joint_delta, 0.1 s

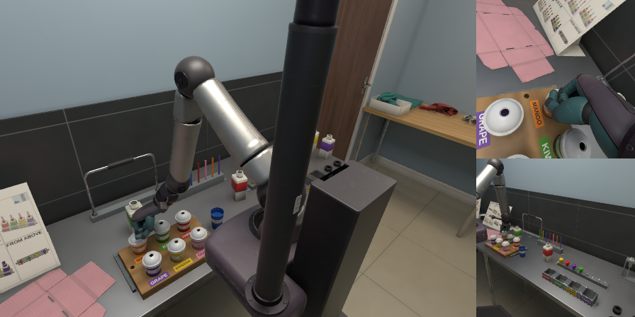R joints -13 52 3 116 -64 -30 35, 426 218 104, -16 13 -98, 64 77 0, 0, tips 35 65 102, 21 42 64, 6 41 66, -10 38 59, -22 37 55. Torso joints 815. Base. Camera -254 426 828, 64 -57 -52, -64 -77 5

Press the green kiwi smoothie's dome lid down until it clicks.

R558489483517423474515500t500500500i500500500m500499498r500500501l501499500 B500500500
